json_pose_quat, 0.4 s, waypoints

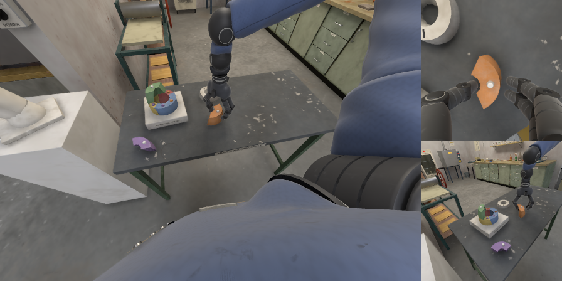R 601 -243 58, 0 0 -100, -80 -60 0, 57, tips 0 -40 177, 15 39 178, -15 39 178. Base. Camera 122 -30 577, 52 -19 -83, -34 -94 0
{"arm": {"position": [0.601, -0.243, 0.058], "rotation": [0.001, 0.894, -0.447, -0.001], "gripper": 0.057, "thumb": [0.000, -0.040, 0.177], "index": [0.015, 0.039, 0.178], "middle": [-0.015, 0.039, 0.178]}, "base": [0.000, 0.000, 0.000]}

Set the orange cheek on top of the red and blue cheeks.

{"arm": {"position": [0.601, -0.244, 0.042], "rotation": [-0.001, 0.892, -0.451, 0.001], "gripper": 0.022, "thumb": [0.000, -0.022, 0.177], "index": [0.015, 0.020, 0.178], "middle": [-0.015, 0.021, 0.178]}}
